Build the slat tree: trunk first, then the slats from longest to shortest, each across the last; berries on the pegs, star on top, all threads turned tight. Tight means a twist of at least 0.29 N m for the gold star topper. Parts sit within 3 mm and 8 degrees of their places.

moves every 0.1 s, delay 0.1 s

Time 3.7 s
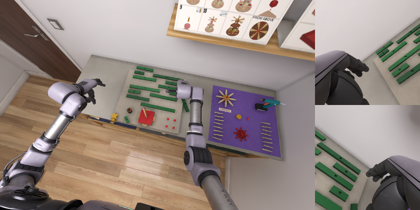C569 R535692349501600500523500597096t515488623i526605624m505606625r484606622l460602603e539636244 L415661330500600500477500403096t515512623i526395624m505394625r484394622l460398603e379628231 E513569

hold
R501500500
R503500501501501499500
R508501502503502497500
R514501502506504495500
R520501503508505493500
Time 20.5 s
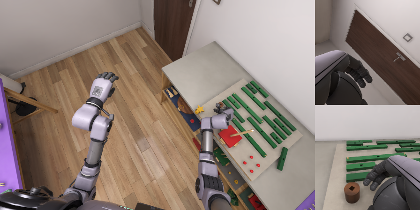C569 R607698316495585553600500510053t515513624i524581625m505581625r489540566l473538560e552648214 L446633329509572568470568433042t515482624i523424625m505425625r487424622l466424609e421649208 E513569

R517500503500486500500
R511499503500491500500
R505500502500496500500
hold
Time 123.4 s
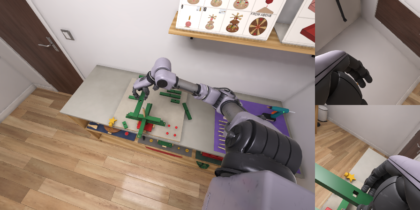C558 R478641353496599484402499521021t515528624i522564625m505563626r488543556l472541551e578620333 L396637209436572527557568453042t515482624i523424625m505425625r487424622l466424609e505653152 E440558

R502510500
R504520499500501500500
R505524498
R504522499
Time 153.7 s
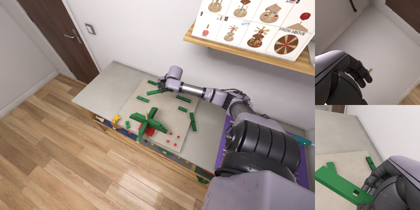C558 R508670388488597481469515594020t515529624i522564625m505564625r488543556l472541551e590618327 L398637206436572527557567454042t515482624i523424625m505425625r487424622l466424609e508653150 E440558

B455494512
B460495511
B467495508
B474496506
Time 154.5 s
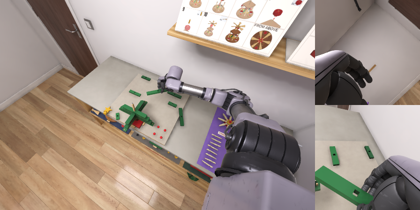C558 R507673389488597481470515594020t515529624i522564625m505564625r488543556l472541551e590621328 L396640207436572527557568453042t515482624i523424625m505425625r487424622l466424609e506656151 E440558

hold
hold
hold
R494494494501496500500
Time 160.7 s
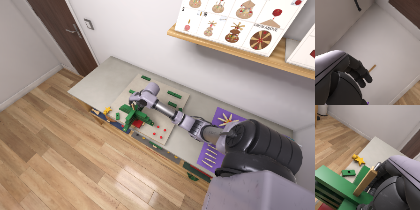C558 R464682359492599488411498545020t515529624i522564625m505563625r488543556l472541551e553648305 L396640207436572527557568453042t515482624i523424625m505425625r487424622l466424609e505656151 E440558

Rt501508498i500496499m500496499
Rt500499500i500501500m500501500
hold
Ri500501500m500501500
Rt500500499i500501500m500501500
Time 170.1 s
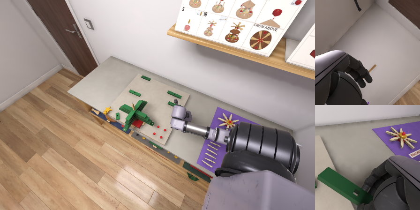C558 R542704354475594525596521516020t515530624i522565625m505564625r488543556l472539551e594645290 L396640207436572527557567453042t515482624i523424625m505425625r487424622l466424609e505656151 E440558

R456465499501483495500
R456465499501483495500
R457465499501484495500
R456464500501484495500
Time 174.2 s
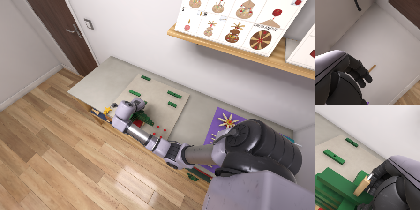C558 R467677352490599508542497591020t514529624i522565625m505564625r488543556l472540551e523651276 L396640207436572527557567453042t515482624i523424625m505425625r487424622l466424609e505656151 E440558

hold
hold
hold
R500500500t502516495i499491497m500492497
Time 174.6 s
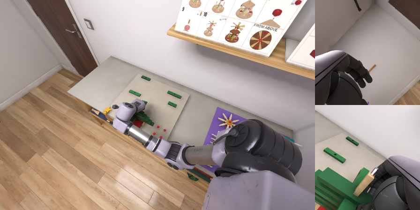C558 R467679352490599508542497590020t514529624i522565625m505564625r488543556l472540551e523651276 L396640207436572527557568453042t515482624i523424625m505425625r487424622l466424609e505656151 E440558

Rt501500500i500499500m500499500
Rt500499500i500501500m500501500
hold
Rt500500499i500501500m500501500
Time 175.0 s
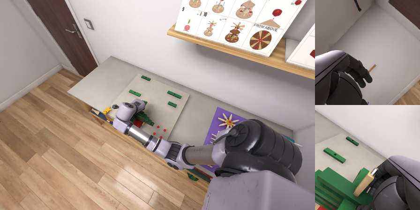C558 R467679352490599508542497590024t515527625i522566625m505565625r488543556l472540551e523651276 L396640207436572527557568453042t515482624i523424625m505425625r487424622l466424609e505656151 E440558

Ri500501500m500501500
Rt500496500i500505500m500505500
Rt500493500i501507500m500507500r500498505l500499504
Rt500495500i500504500m500505500r500499505l501497505
Rt500498500r500499505l501498506
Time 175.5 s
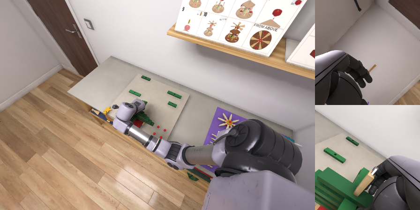C558 R467679352490599508542497591035t515522624i523572625m505571625r488541559l472539553e523651276 L396640207436572527557567453042t515482624i523424625m505425625r487424622l466424609e505656151 E440558

R501497499r500499505l500499504
R503492498t500501500r500499505l500500503
R510487499
R520482501500501500500
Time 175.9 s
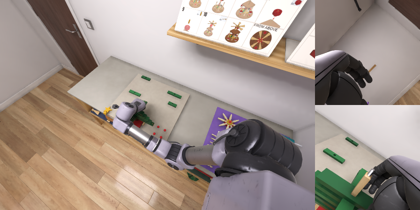C558 R468677351490599508542497591036t515521624i523572625m505572625r489540565l473538559e524651276 L396640207436572527557568453042t515482624i523424625m505425625r487424622l466424609e505656151 E440558

R530483509
R535491521
R539502530499501500500
R539513533
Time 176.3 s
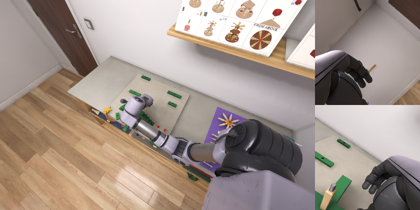C558 R480672357490599508543497590036t515522624i523572625m505572625r489540566l473538559e532654281 L396640207437572527557567453042t515482624i523424625m505425625r487424622l466424609e505656151 E440558

R539520533500502500500
R539523533
R538522532500501501500
R539522533500501501500
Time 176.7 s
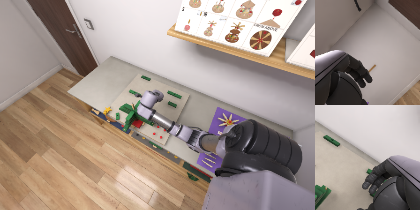C558 R497680371490599508545498589036t515522624i523572625m505572625r489540566l473538559e550653294 L396640207437572527557567453042t515482624i523424625m505425625r487424622l466424609e505656151 E440558

R538521533
R537522533500501500500
R538522533500502500500
R538521532
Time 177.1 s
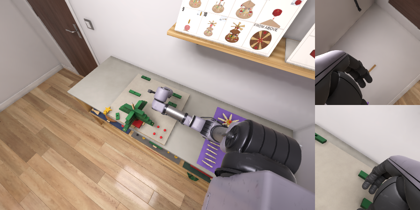C558 R513690385489599507546499589036t515522624i523572625m505572625r489540566l473538559e568648305 L396640207437572527557567453042t515482624i523424625m505425625r487424622l466424609e505656151 E440558

R539521533500501500500
R539522533500501501500
R537522532500502501500
R538522532
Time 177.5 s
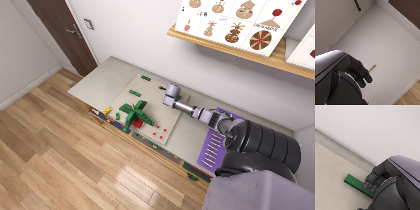C558 R529699399488599507548500588036t515522624i523572625m505572625r489540566l473538559e577641312 L396640207437572527557568453042t515482624i523424625m505425625r487424622l466424609e505656151 E440558

R534519529500501500500
R526514522
R515509513
R507505506
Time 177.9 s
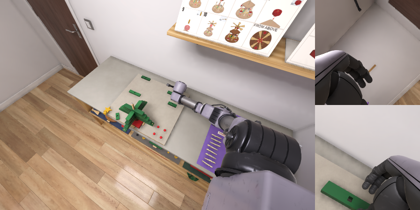C558 R542706410488599507549500587036t515522624i523572625m505572625r489540566l473538559e578637317 L396640207436572527557568453042t515482624i523424625m505425625r487424622l466424609e505656151 E440558

hold
hold
hold
hold
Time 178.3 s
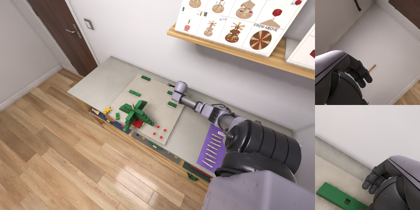C558 R543707411488599507549500587036t515522624i523572625m505572625r489540566l473538559e577637318 L396640207436572527557568453042t515482624i523424625m505425625r487424622l466424609e505656151 E440558

R499505500
R498511500
R498517500
R499520500
R500519500
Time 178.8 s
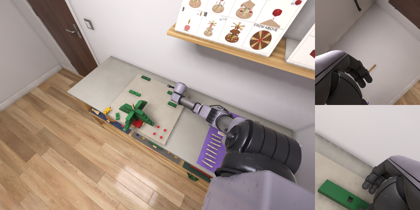C558 R542711411488599507549500587036t515522624i523572625m505572625r489540566l473538559e574639317 L396640207436572527557568453042t515482624i523424625m505425625r487424622l466424609e505656151 E440558

R500515500
R500510500
R500506500
hold
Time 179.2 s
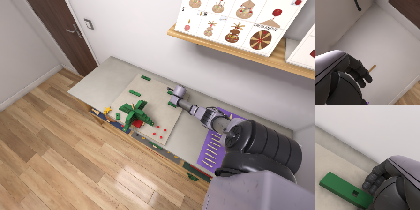C558 R542717411488599507549500587036t515522624i523572625m505572625r489540566l473538559e568641316 L396640207436572527557568453042t515482624i523424625m505425625r487424622l466424609e506656151 E440558

hold
Rt500501500i500498500m500500501
Rt500504500i499495500m500496501
Ri499495500
Rt500504500i499494500m500495500
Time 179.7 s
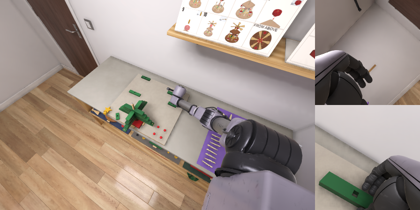C557 R542717412489599507549499587031t515524624i522569626m505570625r489540566l473538559e568641316 L396640207436572527557568453042t515482624i523424625m505425625r487424622l466424609e505656151 E440558

Rt500504500i499494500m500494500
Ri499494500
Rt500499500i500499499m500494499
Ri500500499m500494499
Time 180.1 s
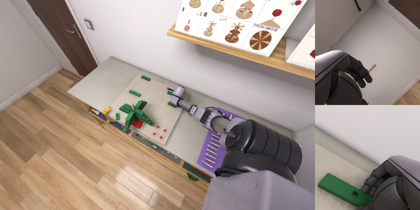C557 R542717412489599507549499587025t514526624i522564626m505567626r489540566l473538559e568641316 L396640207436572527557568453042t515482624i523424625m505425625r487424622l466424609e505656151 E440558

Rm500494500
hold
Rt501506499i500498500m500498499
Rt502518495i499493498m500493496r500500498l500500498
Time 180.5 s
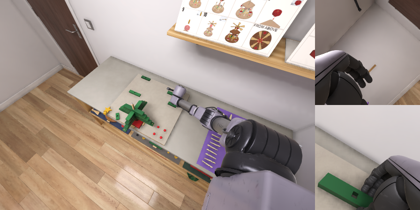C557 R542717412489599507549499587025t515524624i522564625m505564626r489540566l473538559e568641316 L396640207436572527557568453042t515482624i523424625m505425625r487424622l466424609e505656151 E440558

Rt503528491i499487496m500488494r500500497
Rt503529489i499485495m500485493r500500497l500500497
Rr500500497
R500498499t503528490i499485495m500484494r500500497l500500498
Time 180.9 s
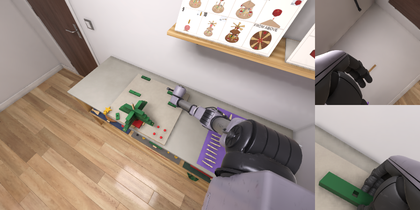C557 R542718412488599507549499587020t515528624i522563625m505564625r489540563l473538556e568641316 L396640207436572527557568453042t515482624i523424625m505425625r487424622l466424609e505656151 E440558

R500494499r500500497l500500498
R500485500t503525491i499486495m500486494r500501497l500500498
R500479500t502520494i499490497m500489495r500501497l500501498
R500480500l500501498
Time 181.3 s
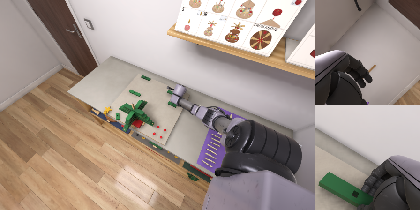C558 R542713411488599507549500587020t515528624i522563625m505563625r488541559l473538554e570640316 L396640207436572527557567453042t515482624i523424625m505425625r487424622l466424609e505656151 E440558

R500486500r500501498l500501498
R500493500
hold
Rm500490496r500501499l500501499
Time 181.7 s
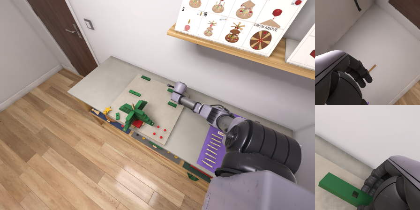C558 R542708411488599507549500587021t514527624i522563625m505563625r488542556l473539552e575638317 L396640207436572527557568453042t515482624i523424625m505425625r487424622l466424609e505656151 E440558

hold
R498499499
R492493496500496500500
R483485492500491501500
R474477488500486501500
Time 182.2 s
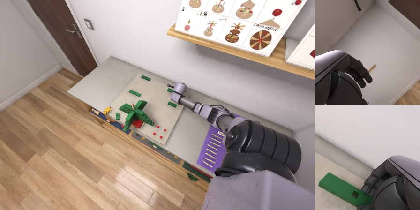C558 R541707411488599507548500588021t514527624i522563625m505563625r488543555l472540551e576638317 L396640207436572527557568453042t515482624i523424625m505425625r487424622l466424609e505656151 E440558

R468472485500482500500t502523493i499489496m500489495
R465469484500480500500t503526491i499488495m500488494
R464468483500480501500t503528490i499486495m500486494
R464468483499481501500t503530489m500486494
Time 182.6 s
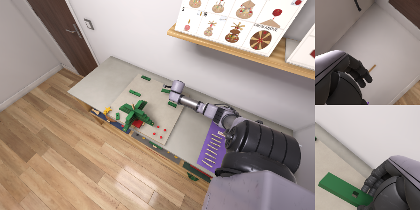C558 R528696404486599504525499597021t514527624i522563625m505563625r488543555l472540551e583636317 L396640207436572527557567453042t515482624i523424625m505425625r487424622l466424609e505656151 E440558

R463469483499481500500
R463469484500480500500
R463468483500480501500t503526491i499487496m500487494l500501500
R464468483500480501500t503522493i499489497m500489495
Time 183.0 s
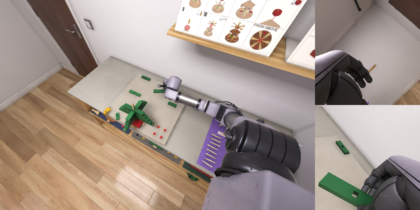C558 R513683397486599500497499600020t514528624i522563625m505563625r488543555l472540551e584633319 L396640207436572527557568453042t515482624i523424625m505425625r487424622l466424609e505656151 E440558

R464469483499481501500t503525491i499488496m500487494
R463468483499480501500t503524492i499489496m500488495
R464468483500481500500t503521494i499490497m500490496
R464468483500481500500
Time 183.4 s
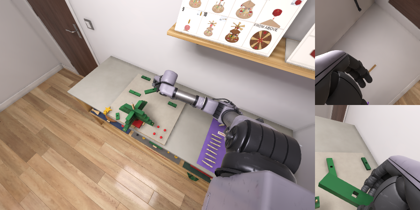C558 R497669389485599495468500595021t514527624i522563625m505563625r488543555l472541551e580632322 L396640207436572527557568453042t515482624i523424625m505425625r487424622l466424609e506656151 E440558

R463469483500481501500
R464469484500480501500
R464469482500480501500
R466477479500481500500
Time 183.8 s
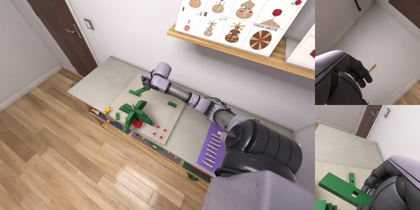C558 R482656382487599492443499582021t515527624i522563625m505563625r488543555l472541551e569634324 L396640207436572527557568453042t515482624i523424625m505425625r487424622l466424609e506656151 E440558

R470487473499481500500
R474501465499480500500
R479512461500481501500
R484515466500485501500
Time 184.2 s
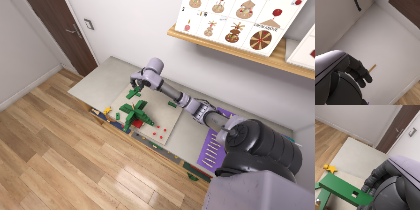C558 R469650371490599489422499562021t515527624i522563625m505563625r488543555l472541551e556638322 L396640207436572527557568453042t515482624i523424625m505425625r487424622l466424609e506656151 E440558

R489511476500489500500
R494505488500494500500t502521493
hold
hold
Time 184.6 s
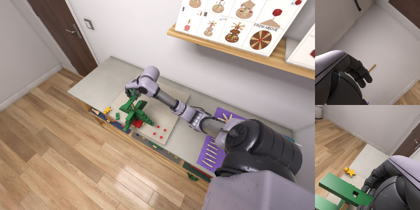C558 R464655360491599487412498548021t515527624i522563625m505563625r488543555l472541551e552642315 L396640207436572527557568453042t515482624i523424625m505425625r487424622l466424609e506656151 E440558

R501500501499500500500
hold
R500500500
hold
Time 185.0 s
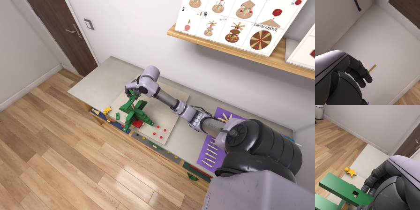C558 R464655360491599487412499548021t515527624i522563625m505563625r488543555l472541551e552642316 L396640207436572527557568453042t515482624i523424625m505425625r487424622l466424609e505656151 E440558

R500502499
R501505499
R501509499500499500500
R500512499
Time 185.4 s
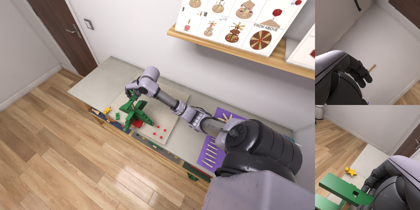C558 R464656359491599487412499548021t515527624i522563625m505563625r488543555l472541551e553643315 L396640207436572527557567453042t515482624i523424625m505425625r487424622l466424609e505656151 E440558

R500513499
R500513500
R500510500
R500506500
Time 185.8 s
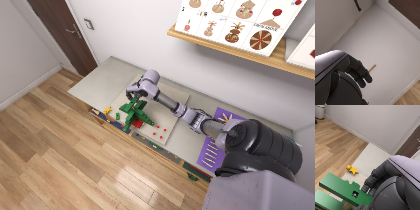C558 R464661359491599486412499547021t515527624i522563625m505563625r488543555l472541551e553644313 L396640207436572527557567453042t515482624i523424625m505425625r487424622l466424609e505656151 E440558

R500503500
hold
hold
hold
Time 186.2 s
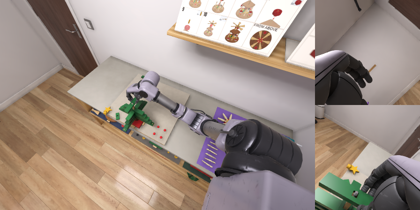C558 R464663359491599487412499547021t515527624i522563625m505563625r488543555l472541551e553644312 L396640207436572527557568453042t515482624i523424625m505425625r487424622l466424609e505656151 E440558

R500504500
R500510500t501520494i499489496
R500519500
R500525500
R500524500
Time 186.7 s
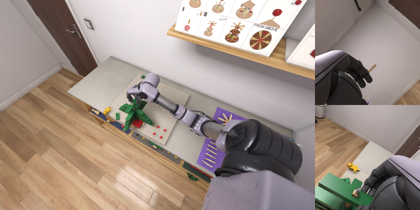C558 R464667359491599486412499547021t514527624i522563625m505563625r488543555l472541551e554645311 L396640207436572527557567453042t515482624i523424625m505425625r487424622l466424609e505656151 E440558

R500519500
R500512500501500500500
R500507500
hold
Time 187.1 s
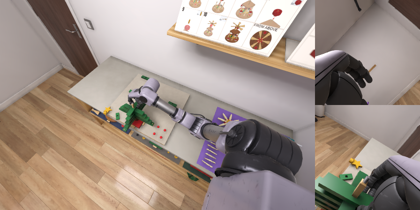C558 R464675359491599487412499547021t514527624i522563625m505563625r488543555l472541551e554647308 L396640207436572527557567453042t515482624i523424625m505425625r487424622l466424609e505656151 E440558

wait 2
Rt501511497i500495498m500495498
Rt500501500i500499500m500499500
Rt500499500i500501500m500501500
hold
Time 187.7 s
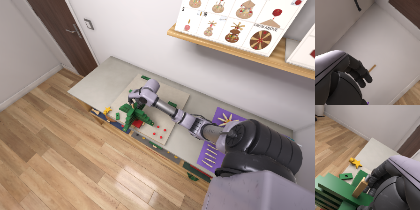C558 R464676359491599487412498547022t514526624i522563625m505564625r488543555l472541551e554647307 L396640207436572527557567453042t515482624i523424625m505425625r487424622l466424609e505656151 E440558

Rt500500499i500501500m500501500
Rt500499500i500501500m500501500
Rt500496500i500505500m500505500r500500501
Rt501495500i501506500m500507500r500498505l500498504
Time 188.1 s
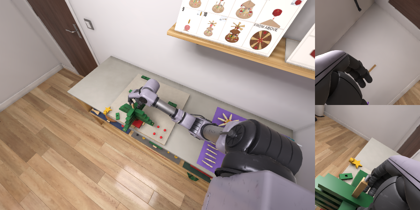C558 R464676359491599487412498547026t514525624i522565625m505565626r488543555l472541551e554647307 L396640207436572527557567453042t515482624i523424625m505425625r487424622l466424609e505656151 E440558

Rt501497500i501505500r500499505l500499504
Rt501500500i500503500r500499505l500499504
R501498501r500499505l500499504
R501494502r500499505l500499504
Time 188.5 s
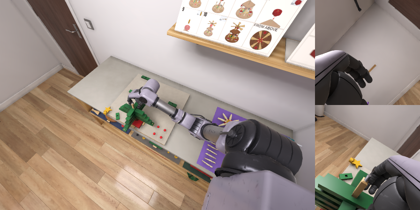C558 R464676359491599487412498547036t515521624i523571625m505572626r488542561l473539555e554647307 L396640207436572527557567453042t515482624i523424625m505425625r487424622l466424609e505656151 E440558

R503487506r500499503l500499503
R506479511
R507471512i500501500r500500501
R505463509
